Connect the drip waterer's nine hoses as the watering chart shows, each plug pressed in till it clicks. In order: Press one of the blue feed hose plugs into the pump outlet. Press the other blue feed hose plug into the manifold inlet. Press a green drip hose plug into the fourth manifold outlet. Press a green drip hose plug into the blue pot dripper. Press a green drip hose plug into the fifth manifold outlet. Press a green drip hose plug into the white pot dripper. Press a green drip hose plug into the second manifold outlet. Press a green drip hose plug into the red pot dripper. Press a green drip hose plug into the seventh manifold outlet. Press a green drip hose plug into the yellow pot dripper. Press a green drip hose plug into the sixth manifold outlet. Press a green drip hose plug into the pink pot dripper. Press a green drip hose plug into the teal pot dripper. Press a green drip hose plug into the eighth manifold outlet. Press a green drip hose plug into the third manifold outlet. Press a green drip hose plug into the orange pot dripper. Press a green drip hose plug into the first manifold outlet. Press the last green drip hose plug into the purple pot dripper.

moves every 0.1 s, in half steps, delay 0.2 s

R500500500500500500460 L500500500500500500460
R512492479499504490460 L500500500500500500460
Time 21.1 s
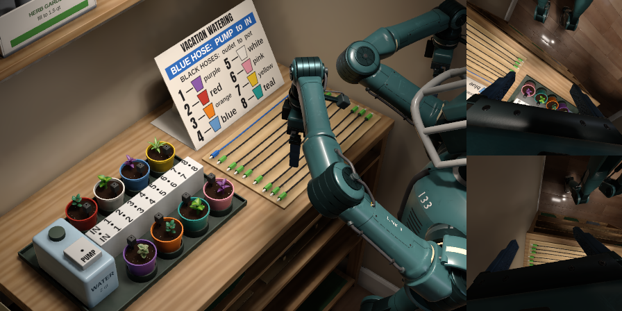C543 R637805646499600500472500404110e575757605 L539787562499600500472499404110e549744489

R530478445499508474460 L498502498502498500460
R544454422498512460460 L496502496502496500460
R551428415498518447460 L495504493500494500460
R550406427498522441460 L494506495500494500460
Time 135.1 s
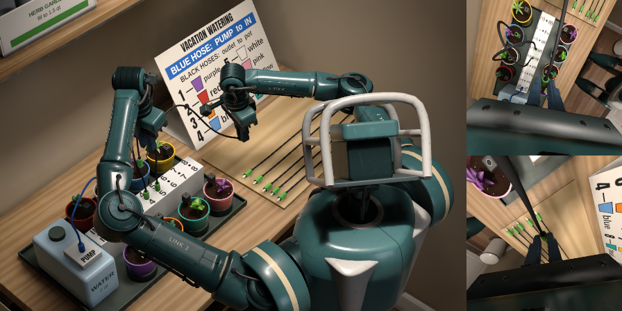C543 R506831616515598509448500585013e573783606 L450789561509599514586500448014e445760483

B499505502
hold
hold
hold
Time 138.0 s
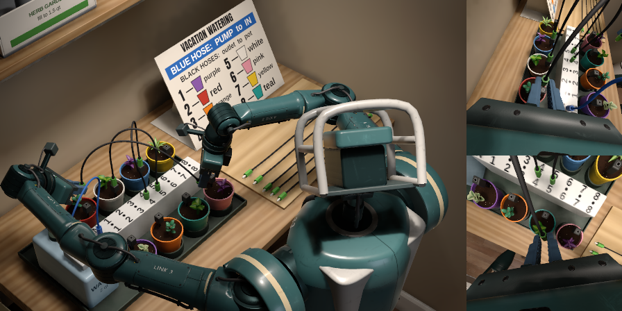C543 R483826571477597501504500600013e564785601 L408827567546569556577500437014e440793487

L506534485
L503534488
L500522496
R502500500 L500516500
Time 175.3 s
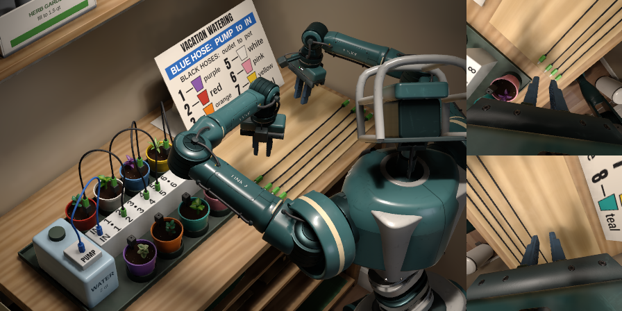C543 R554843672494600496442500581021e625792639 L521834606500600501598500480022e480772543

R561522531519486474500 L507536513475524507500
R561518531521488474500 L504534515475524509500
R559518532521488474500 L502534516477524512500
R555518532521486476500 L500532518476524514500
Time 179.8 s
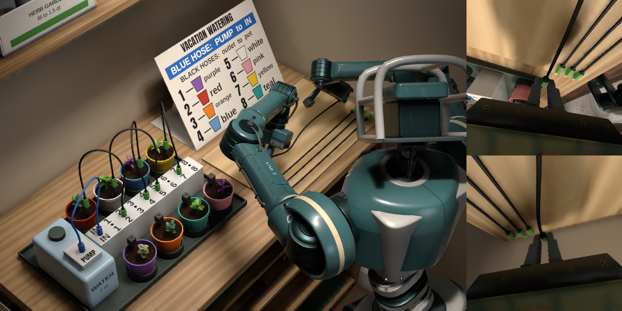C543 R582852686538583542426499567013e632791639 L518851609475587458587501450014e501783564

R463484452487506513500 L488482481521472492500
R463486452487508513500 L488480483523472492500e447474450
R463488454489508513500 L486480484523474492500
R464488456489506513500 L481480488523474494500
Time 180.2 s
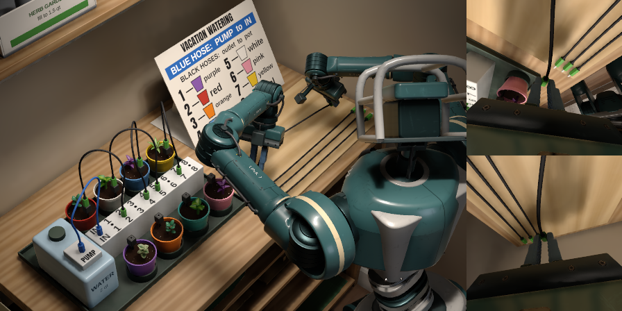C543 R575848675532589532429500571013e630790639 L516847604490595469595501470014e488778554

R466488458489506513500 L479480490525474495500
R466488460489506513500 L477478490526476497500
R464488460489506513500 L475480489526476497500
R464490460489506513500 L473480491526476499500
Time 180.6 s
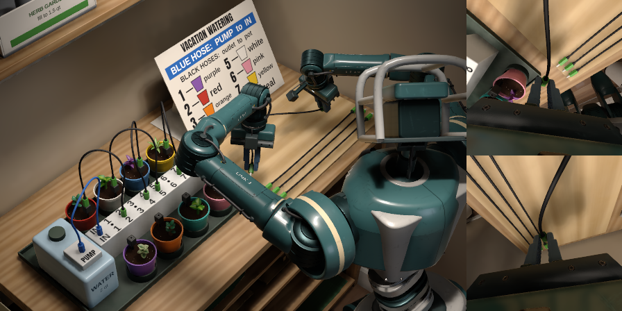C543 R567846665524594523433499574013e628790639 L512842601498599487600500490014e479775541

R466490462489506513500 L471482491526476501500
R466490462491506513500 L467482492526476503500
R464490460491506513500 L465482492526476503500
R462490460489504513500 L463482490526476505500
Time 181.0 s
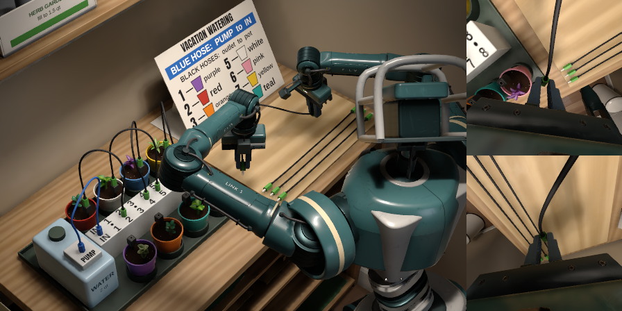C543 R559843657516598514437500578013e625790639 L506838599499600507600500509014e472773528

R464490462489504513500 L463484490525476507500
R464490462491506513500 L461484492527476507500
R462490460491506513500 L459484492525476507500
R460488462491506513500 L457486489525476509500
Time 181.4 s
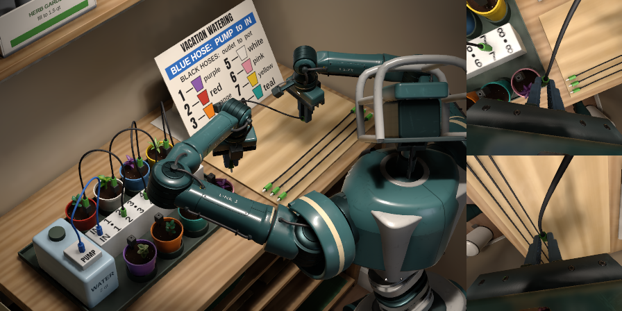C543 R551841648507600505440500580013e623791638 L498834597492596526596501527014e467773515

R462488462490506515500 L455486489525476511500
R462490462490506515500 L451486489523476512500e494502457
R464490464491506513500 L447486488521474512500e496502461
R463488466493508513500 L443486488521474512500e498506466
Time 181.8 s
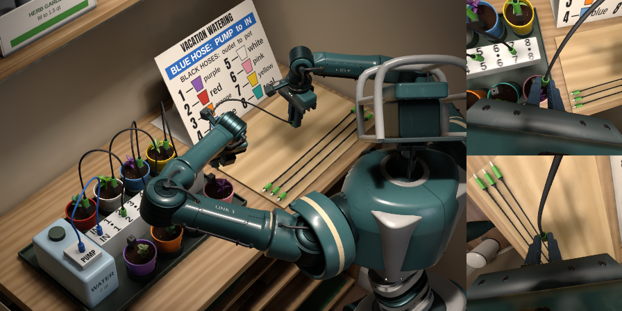C543 R543838639496600498444500583013e620792638 L488831595479588542590500544014e465774504

R463488466493508513500 L439488488521472514500
R463488466493508513500 L435490487518472516500
R463488468493508513500 L433492487516472516500
R463486468492508515500 L437498489515474514500
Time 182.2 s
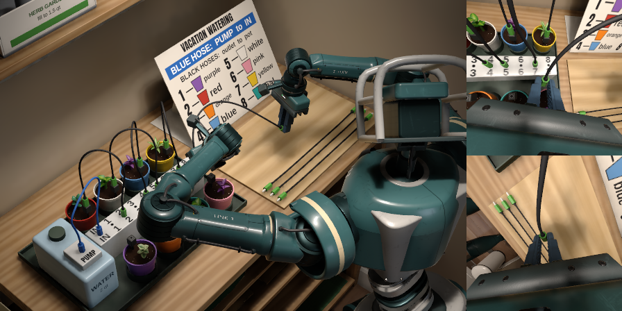C543 R535836631486599492449500586013e617793637 L475828592461578549579500562014e465776497

R463486470492510515500e492500497 L442504494513478511500
R467488474493510513500e490498499 L452512497509484511500
R470490477495510512500 L466520500505490507500e500510502
R478492484495508508500 L480518502502494504500e499504506
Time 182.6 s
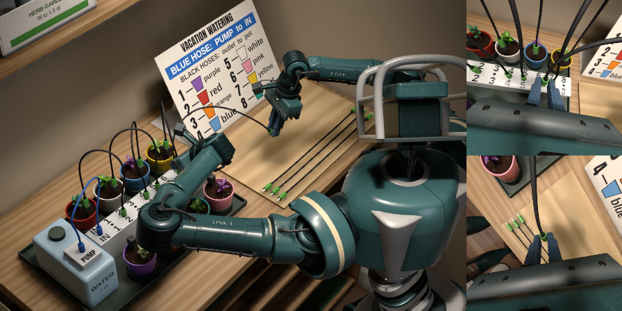C543 R527833624475596488455500589013e615793637 L462827590445568549566500575014e464779495

R485490488497506506500 L490508503
R495498493 L496510502500498500500
R496500498500500502500 L498506502
R498500500
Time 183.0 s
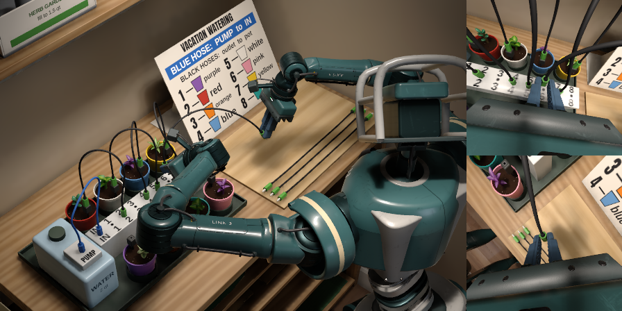C543 R523831621470594487460500592013e613793636 L458831590441566547563501577014e464780496

hold
hold
L507520507
L513536511502500500500
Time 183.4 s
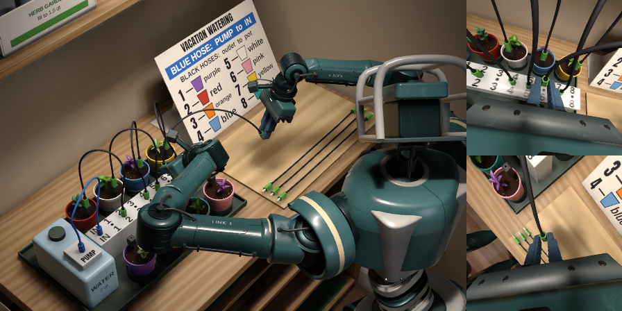C543 R522831621469594487460500592013e613794636 L458832590441566547563501578014e464780496

L509534509
L502524502
L500518500
L500516500
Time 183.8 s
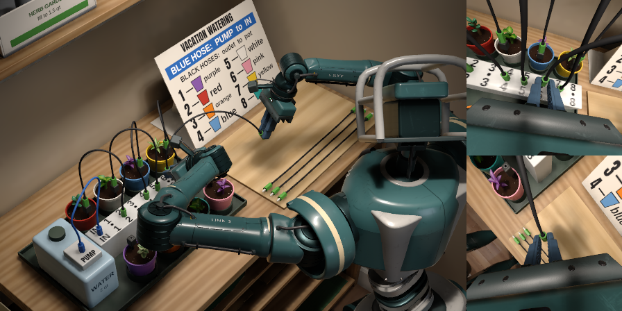C543 R522831621469594487460500592013e613794636 L459838592441565548563500578014e464782499

L500516498
L500516498
L502524498
L502528498
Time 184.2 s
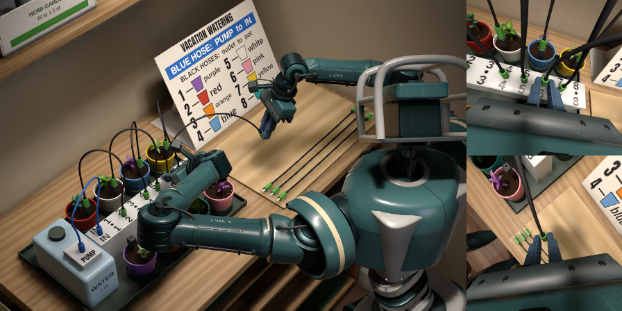C543 R522831621469594487460500592013e613794636 L459841592441565548563500578014e464784500

L502532498
L502536498
L502530498
L502528498
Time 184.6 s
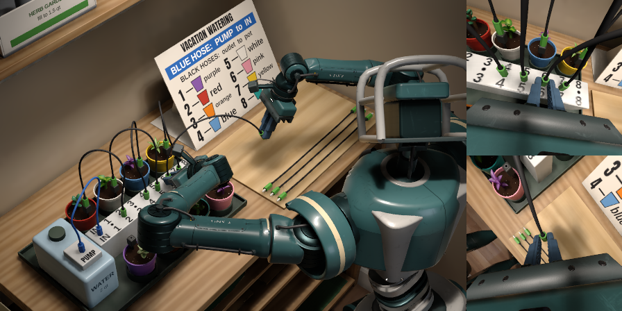C543 R523831620469594487460500592013e613794636 L460843592439563549563500578014e463785500

L500518498e500492500
L500508500
L500506500495502493500
hold
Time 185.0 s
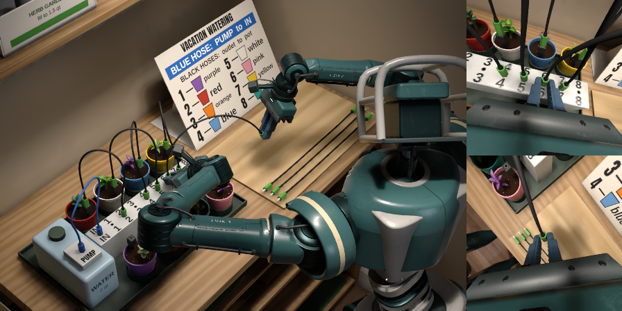C543 R522831621469594487460500592013e613794636 L460843592440564548563500578014e464784500

L500506500
hold
L500500500500500500500
hold
hold
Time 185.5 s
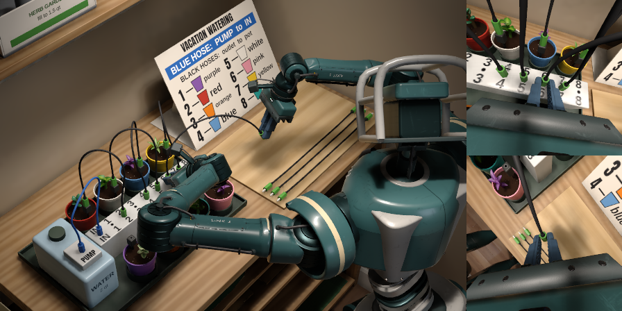C543 R522831621469594487460500592013e613794636 L459843592441565548563500577014e464784500

hold
L500500500500500500510
L500500500500500500508
hold
hold
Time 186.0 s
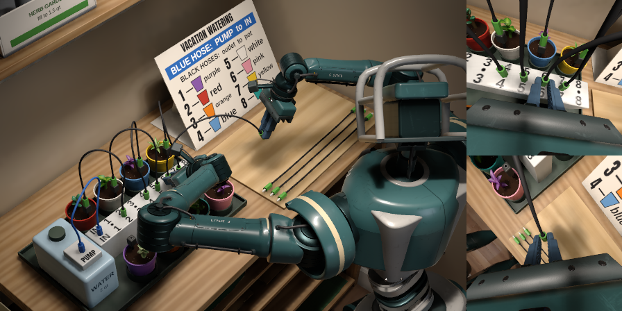C543 R522831621469594487460500592013e613793636 L459843592441565548563500577022e464784500

hold
R498500500
R496498498500502500500 L502500498498500498500
R493496493500504504500 L509490491
R485496488497504506500 L516472486
R476492479495506510500 L524452478
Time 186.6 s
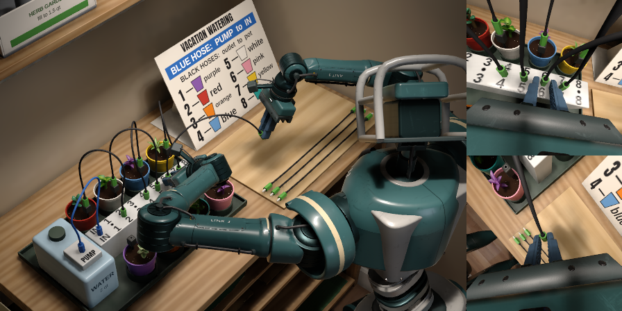C543 R522831620469594487461500592013e613793636 L460843591442566548563500577022e464784499

R467488470495508512500 L531436471
R458484463494508515500 L534422467502500502500
R452480461494508519500 L536410466502502504500e506466466
R448480458494506519500 L533402469502502504500
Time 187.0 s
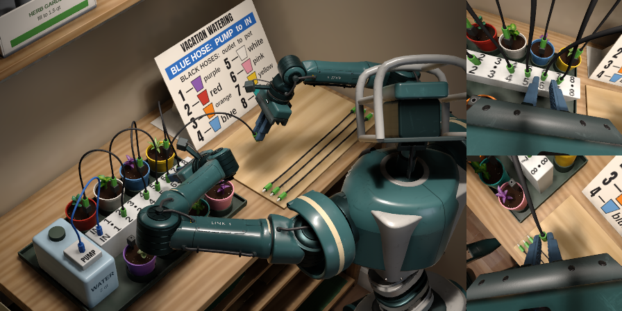C543 R516829615461591486466500594013e610794635 L466831586442565548564500577022e464780494

R446482456494506519500 L527400473504502504500
R443482454494508521500 L522396480504502504500
R441482453495508524500 L519394488504502504500e511460489
R441482452495508526500 L518402500504502504500
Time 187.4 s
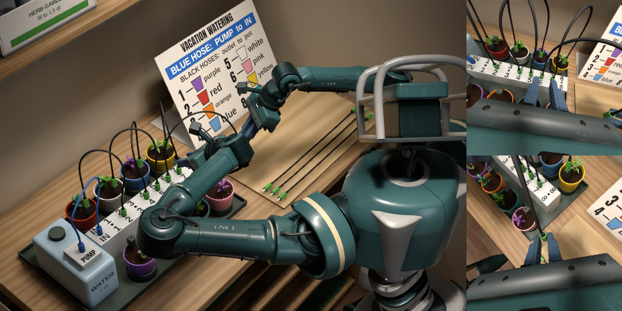C543 R504825606447584484471500596013e604796632 L473810580440562551565500576022e466773488

R441486452493508523500 L513416507504504504500
R448500462496506518500 L509438513504504504500
R458516475497504512500 L506458515
R473522487497502508500 L505476513502502502500
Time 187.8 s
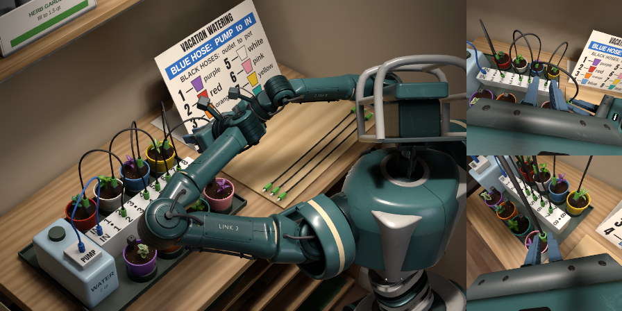C543 R491821595433573484477500597013e597799629 L476789580440559554567500575022e468766489

R486520495 L503488508
R494512497 L502494504
R498506498
R500504500
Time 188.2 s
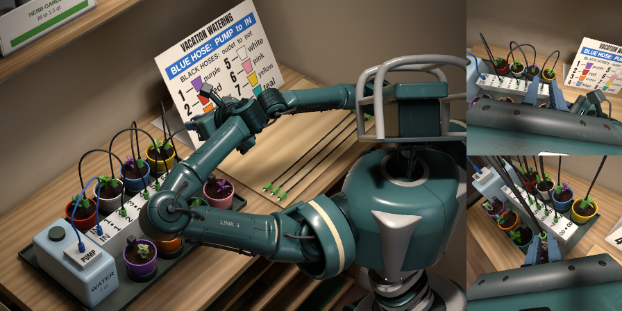C543 R486826592430569484479500598013e595802627 L477785582440557555568500574022e468764491

L500500500
hold
hold
R509520495
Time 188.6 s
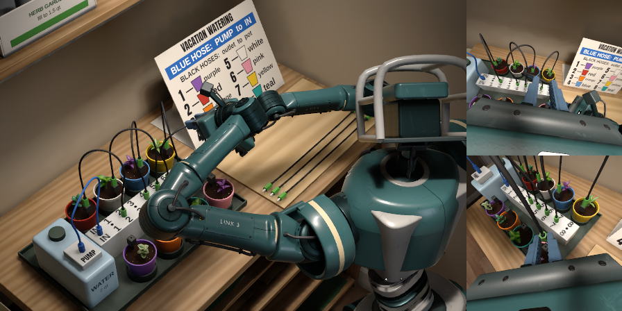C543 R486826592430569484479500598013e595802627 L477784582440557555568500574022e468764491

R515538490
R511534493
R504522498
R500518500
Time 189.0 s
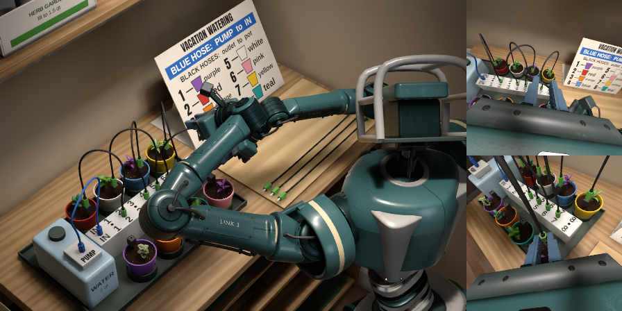C543 R488832591429569484479500598013e597805627 L477784582440557555568500574022e468764491

R500518500
R500516500
R502516500
R502522500
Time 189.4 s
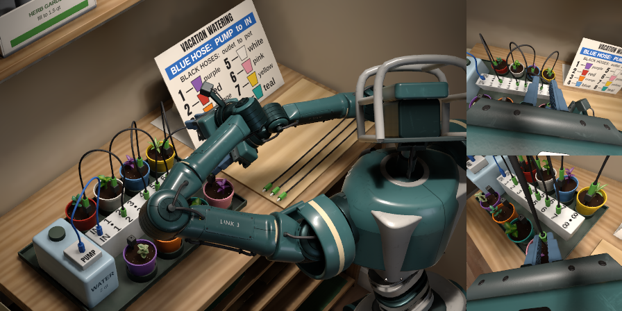C543 R488835591429569485479500598013e597807627 L477784582440557555568500574022e468764491

R502530500500500498500
R504532500
R504538500
hold
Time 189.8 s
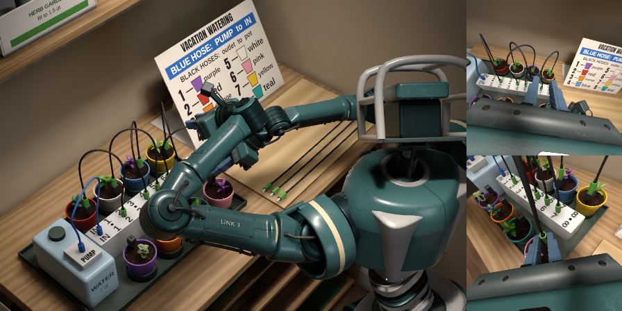C543 R488838591428567485479499598013e598809627 L477784582439557555568500574022e468764491

hold
R502520500
R500508500
R500506498
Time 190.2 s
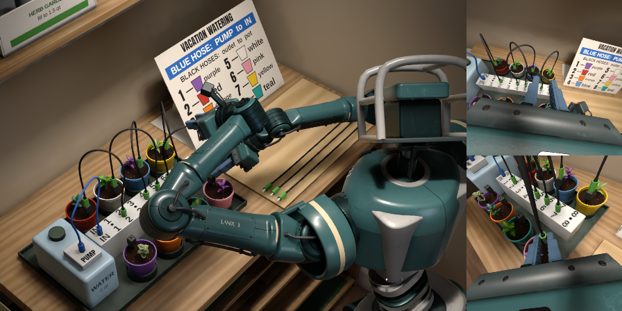C543 R488837591427567485479499598013e598809627 L477784582439557555568500574022e468764491

hold
hold
R500506500
R500500500500500500500
hold
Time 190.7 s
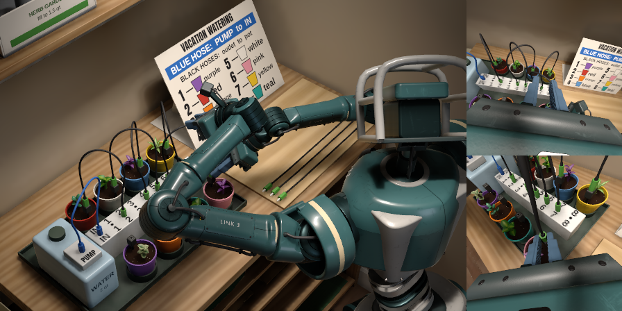C543 R488837591429568485479500598013e598809627 L477784582440557555567500574022e468764491

hold
hold
R500500500500500500510
R500500500500500500508
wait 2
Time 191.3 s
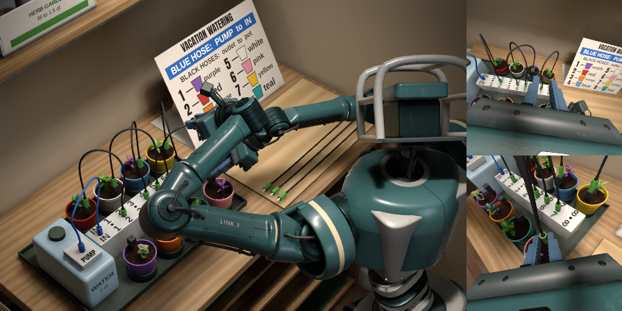C543 R488838591429568485479500598021e598809627 L477784582440557555568500574022e468764491

L500500500500502500500
R500502500500500498500 L502500500
R504500500 L508502501498504498500
R508494501500500498500 L518502500496508496500
R516486504500500498500 L528502499495514493500
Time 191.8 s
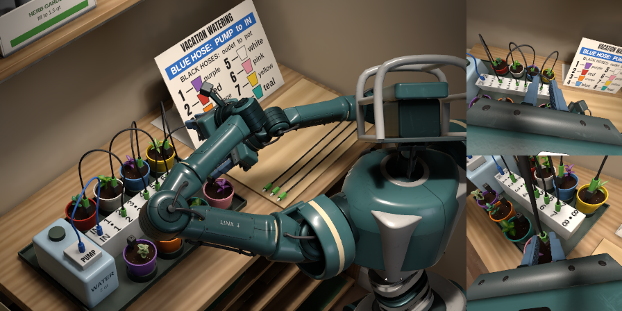C543 R489838591429569485479500598021e598809627 L478785582441558556569500573022e468764490

R523480507502498496500 L540506498491520491500
R533482514503496494500 L551512497487524491500
R540490518501496490500 L559518498485528488500
R548500525502494484500 L562522499483528488500
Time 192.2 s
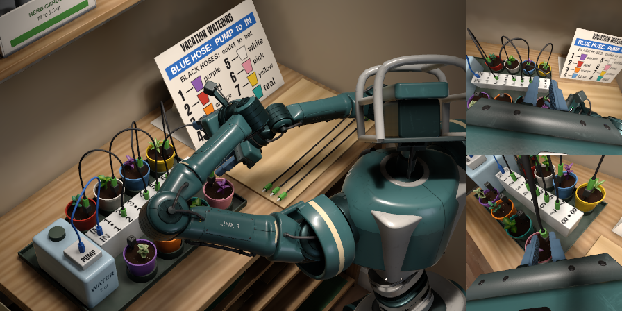C543 R493834592431571485478499598021e601806630 L485786582451564559577500564022e468764490

R551508528504492480500 L560528500479528488500
R557516534507492477500 L558532502477528488500
R560524541507490473500 L556538504477526488500e503490526
R562528545509490471500 L554544506475526489500
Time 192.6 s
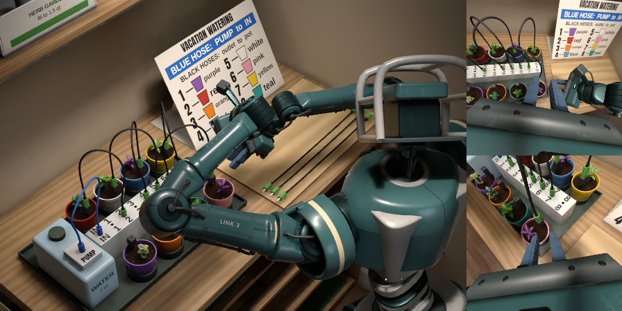C543 R503835598441579484473500596021e607803633 L498791582470576558589500546022e468763494

R563530547511490469500 L552548507475524491500
R563528549512490467500 L547550509475522491500
R561524553512490465500 L541550510473522491500
R561522553514490465500 L537552512475520493500
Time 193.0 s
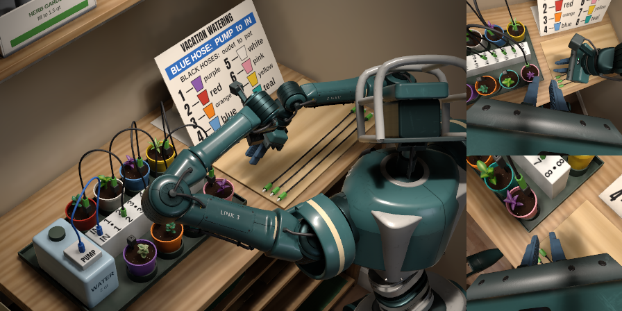C543 R517841608461591486465499594021e612799635 L510801583486587546596500529022e469762503

R561516555514490465500 L535552516474518495500
R562514557514492465500 L530552517474518495500
R562510561516492467500 L528552517474520497500
R564508563516490467500 L524552519474520497500e518508562
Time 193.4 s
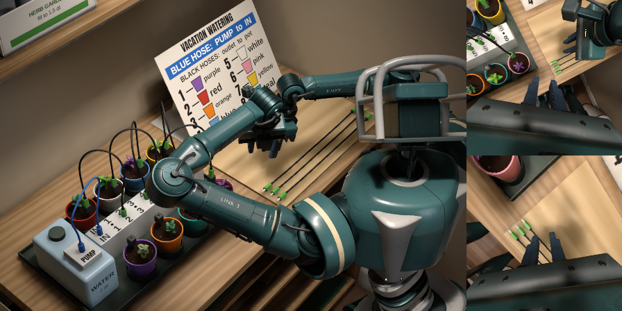C543 R531845620487599494458500591021e613795636 L518812586496596529599500514022e471764516

R567504569517490468500 L524554521474520499500
R571502572517490468500 L522554522474520499500
R574500576517490470500 L522554522472520501500
R576500576517490472500 L518552522472522503500
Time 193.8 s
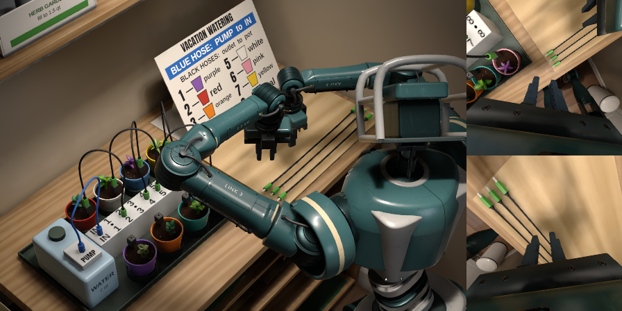C543 R545847635511599507451500587021e615791637 L523824591500600509600500499022e475767531

R576500578517490474500 L518550522472522503500
R574502576515490475500 L516548524473522505500
R573504572514488479500 L512544521475524505500
R571506570514488483500 L510540521475526507500
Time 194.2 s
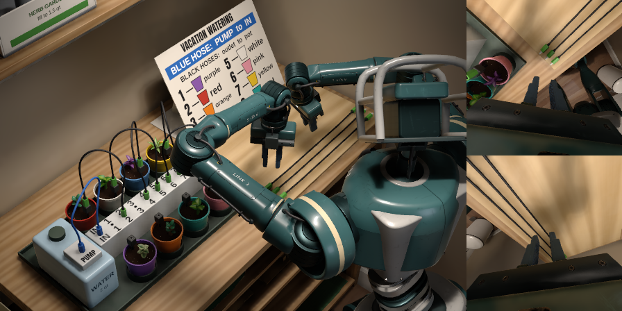C543 R561847652530593520444500583021e621788638 L527836596498599486598500482022e484772547

R567506567512488485500 L508538523477526508500
R564510563509486487500 L505536525479528508500
R560512559509486489500 L501532524479530510500
R555512554507486493500 L499528524483528510500
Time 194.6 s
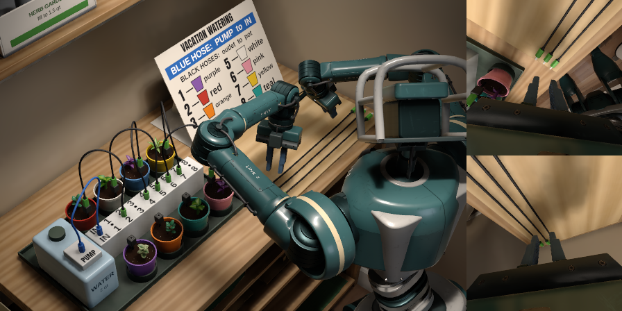C543 R577848668539586532437500578021e630787639 L529844601489594469593499463022e495779559

R546512545505486494500 L498524522485526510500
R536512536505488494500 L496520520489522509500
R527510527504490496500 L498516516491518507500
R520508520502492498500 L497510514495514506500
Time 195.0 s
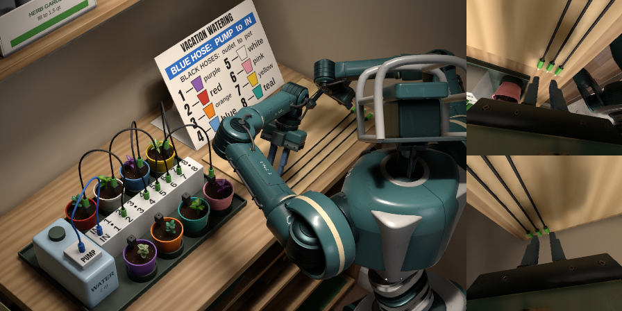C543 R588851679540582540429500570021e638788639 L529850606474588460583499445022e506783567

R515504514 L497506510498510504500
R509504509502498500500 L497504506498506502500
R504502504
R502502502500498500500
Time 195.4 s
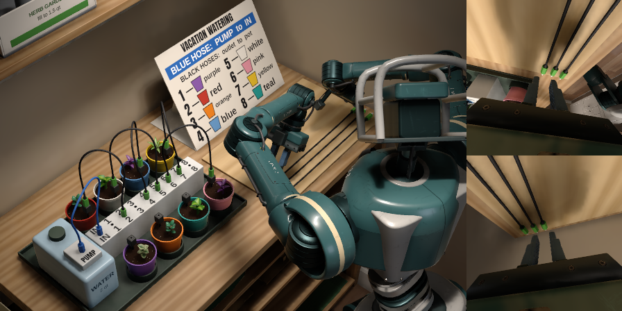C543 R592852683539581543426500567021e641788639 L528852608467585459578500437022e510785569

R500500500 L500502500
hold
hold
hold
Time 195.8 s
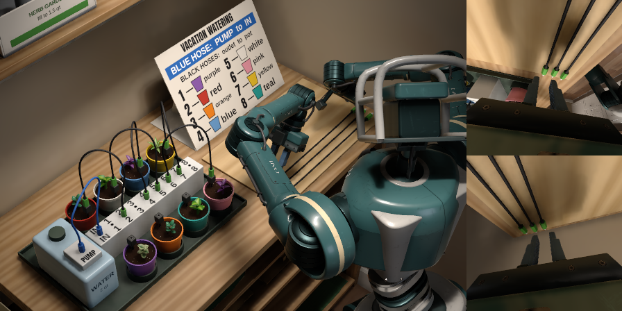C543 R592853684538581544425500566021e642788639 L528853609467585459577500437022e510785569

R494512495 L505512507500502500500
R489526493500498500500 L509524513
R489532491498496500500 L508530515500502502500
R489528493500496500500 L506530515500502502500
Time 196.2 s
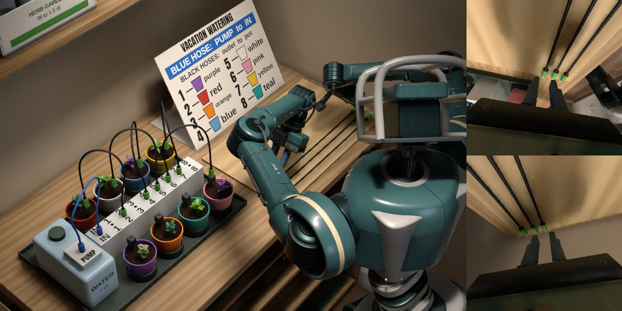C543 R591856683538581544425500566021e640790639 L529855610467585459577499436022e512787570

R494528495 L505528509
R498526498 L502526504
R498520502 L498520502
R496514504 L496514504
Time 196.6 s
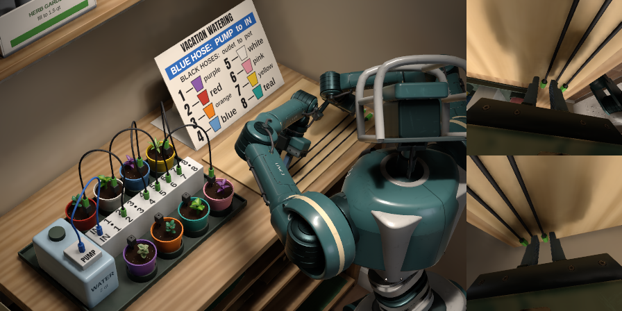C543 R590862682537581545423500564021e639792639 L530862612466585459576500435022e516791571

R489506507 L489508509
R485502512 L485502512
R487500511 L489500509
L496500504
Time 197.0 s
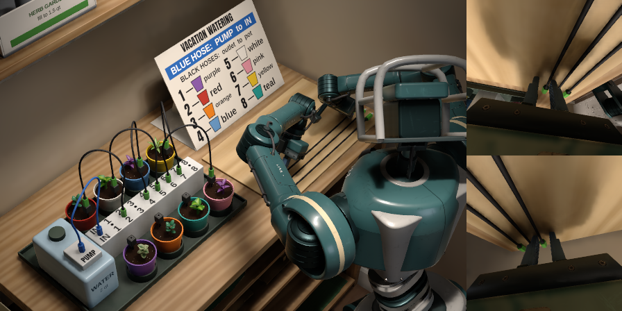C543 R587864683537581545423500564021e636794639 L528863614466585459576500435022e517793572

R504498496 L504498496
R511498491 L511498491
R511500493 L509498493
R504500496 L504500496
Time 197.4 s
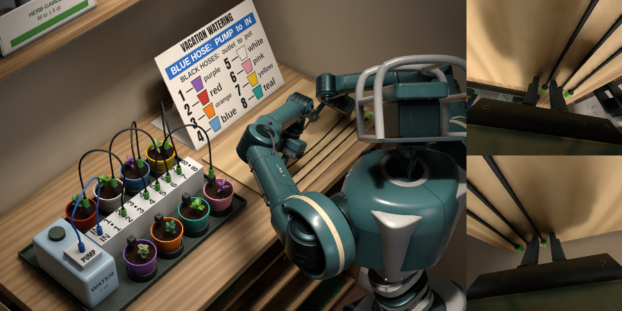C543 R588863682537581545423500564021e637793639 L529863613466585460576500435022e516793571

hold
hold
hold
R502500504500500498500 L496500498498500502500
R505500509505500494500 L493500493496502504500
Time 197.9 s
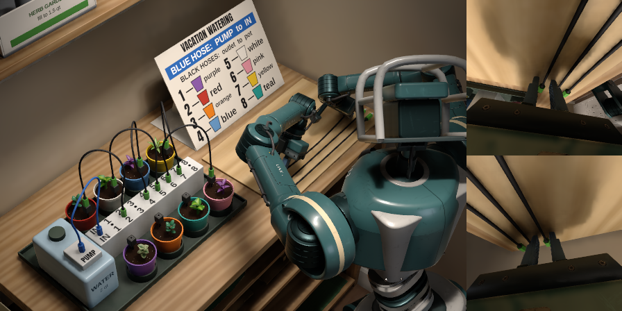C543 R588863682537581545423500564021e637793639 L529863613465585459576500435022e516793571

R510500515509500491500e488496501 L489500487491502507500
R516500520513500489500e488496501 L484500480487502511500
R518500522513500489500 L482502478487502513500
R518500520513500489500 L482500480487502511500
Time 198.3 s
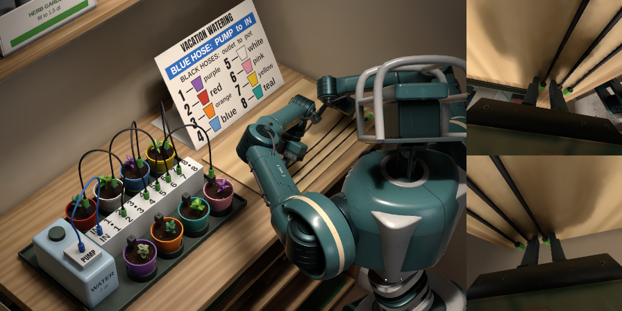C543 R591863685542576550423500564021e635793640 L526863610461580455576500434022e517794572

R513500513511500491500 L486500484489502509500
R507500509507500493500 L491500491493502505500
L496500496
hold
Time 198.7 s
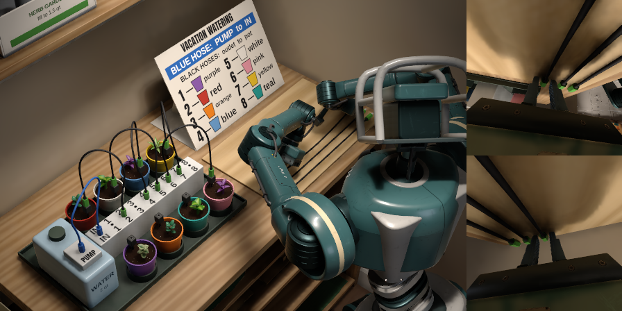C543 R593863689547569555423500564021e634793639 L523863607455574449575500433022e518795572

R500500500
hold
R500500500500500500478 L500500500500500500478
hold
hold
